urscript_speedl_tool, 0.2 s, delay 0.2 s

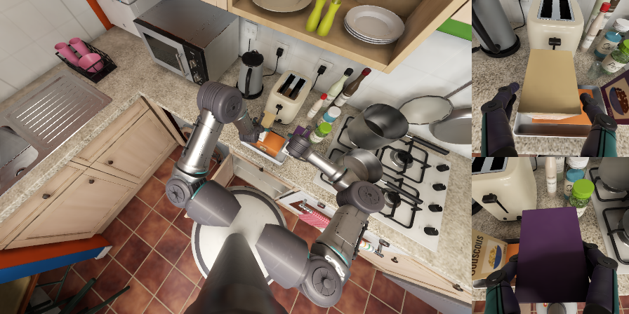R 267 604 321, 35 75 56, 84 1 -53, 56, tips 0 -32 96, 8 34 97, -8 37 98. L 124 614 399, 43 62 65, 83 1 -56, 73, tips 0 41 97, 8 -41 97, -8 -46 98. Camera 1720, 0 93 36, 100 0 0

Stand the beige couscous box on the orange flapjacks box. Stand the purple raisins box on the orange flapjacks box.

speedl(in_tool([0.007, -0.097, 0.006, 0.00, 0.00, 0.00]), a=5) # right
rq_move(130) # right
set_thumb([0.000, 0.000, 0.000]) # right
set_index([0.000, 0.000, 0.000]) # right
set_middle([0.000, 0.000, 0.000]) # right
speedl(in_tool([-0.109, -0.125, -0.029, 0.00, 0.00, 0.00]), a=5) # left
rq_move(23) # left
set_thumb([0.000, 0.000, 0.000]) # left
set_index([0.000, 0.000, 0.000]) # left
set_middle([0.000, 0.012, 0.003]) # left
